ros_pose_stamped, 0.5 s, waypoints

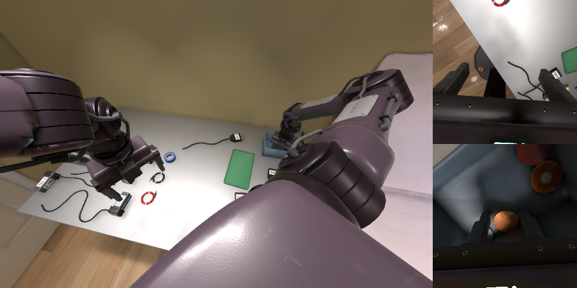R 238 -651 798, 0 0 -100, -99 -15 0, 47. L 374 -38 1121, 0 0 -100, 0 -100 0, 110. Base. Camera 109 -57 1494, 45 -43 -78, -69 -72 0
right_pose: {position: {x: 0.2383, y: -0.6509, z: 0.7978}, orientation: {x: 0.759, y: -0.651, z: 0.002, w: 0.000}}
right_gripper: {position: 0.0467}
left_pose: {position: {x: 0.3744, y: -0.0376, z: 1.1213}, orientation: {x: -1.000, y: 0.000, z: 0.001, w: 0.001}}
left_gripper: {position: 0.1100}
base: {forward: 0.0000, left: 0.0000, turn_left: 0.000}

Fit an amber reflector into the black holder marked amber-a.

right_pose: {position: {x: 0.2383, y: -0.6507, z: 0.7983}, orientation: {x: 0.759, y: -0.651, z: 0.000, w: 0.001}}
right_gripper: {position: 0.0267}
left_pose: {position: {x: 0.3737, y: -0.0369, z: 1.1218}, orientation: {x: -1.000, y: 0.000, z: 0.001, w: 0.001}}
base: {forward: 0.0000, left: -0.0001, turn_left: 0.000}
